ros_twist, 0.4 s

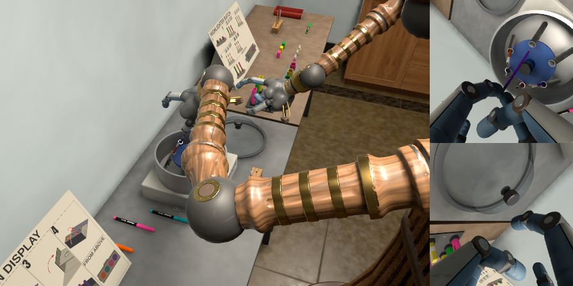R 457 -582 954, 65 -29 -70, 64 -29 71, 47, tips 0 31 134, 34 0 179, 0 97 179, -34 0 179. L 646 -284 1077, 33 -45 -83, -86 23 -46, 47, tips 0 -31 133, 11 0 178, 0 -97 179, -10 0 177. Base. Camera 454 676 1829, 9 -75 -65, -99 -14 2

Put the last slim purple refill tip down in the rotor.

right_twist: {linear: {x: 0.000, y: 0.000, z: 0.000}, angular: {x: 0.00, y: 0.00, z: 0.00}}
right_gripper: {position: 0.047}
right_thumb: {thumb_x: 0.000, thumb_y: 0.000, thumb_z: 0.000}
right_index: {index_x: 0.000, index_y: 0.000, index_z: 0.000}
right_middle: {middle_x: 0.000, middle_y: 0.000, middle_z: 0.000}
right_ring: {ring_x: 0.000, ring_y: 0.000, ring_z: 0.000}
left_twist: {linear: {x: -0.025, y: -0.007, z: -0.044}, angular: {x: -0.04, y: -0.02, z: 0.02}}
left_gripper: {position: 0.047}
left_thumb: {thumb_x: 0.000, thumb_y: 0.000, thumb_z: 0.000}
left_index: {index_x: 0.000, index_y: 0.000, index_z: 0.000}
left_middle: {middle_x: 0.000, middle_y: 0.000, middle_z: 0.000}
left_ring: {ring_x: 0.000, ring_y: 0.000, ring_z: 0.000}
cmd_vel: {linear: {x: 0.000, y: 0.000}, angular: {z: 0.000}}
